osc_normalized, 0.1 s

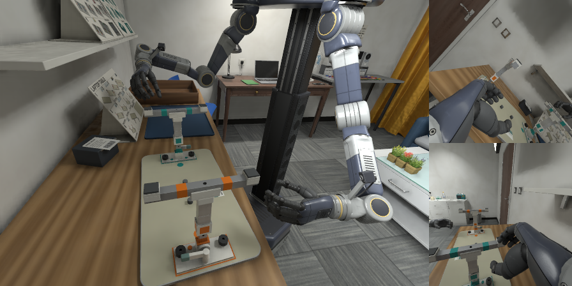R 557 -182 1070, -13 65 -75, 81 51 30, 44, tips 15 18 124, 21 76 125, 4 79 125, -12 80 122, -28 81 109. L 471 335 932, 16 -99 -3, -99 -16 -1, 49, tips 15 -15 124, 21 -79 126, 4 -79 126, -12 -80 122, -27 -82 109. Base. Camera 866 513 1298, -58 -64 -51, -76 65 5

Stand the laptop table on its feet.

[-0.033, -0.037, -0.072, 0.138, 0.088, -0.072, -0.02, 0.002, -0.008, -0.002, 0.000, 0.000, 0.000, 0.000, 0.000, 0.000, 0.000, 0.000, 0.000, 0.000, 0.000, 0.000, 0.000, 0.000, 0.000, 0.000, 0.000, 0.000, -0.03, 0.000, 0.000, 0.000, 0.000, 0.000, 0.000, 0.000, 0.000, 0.000, 0.000, 0.000, 0.000, 0.000, 0.000, 0.000, 0.000, 0.000, 0.000]
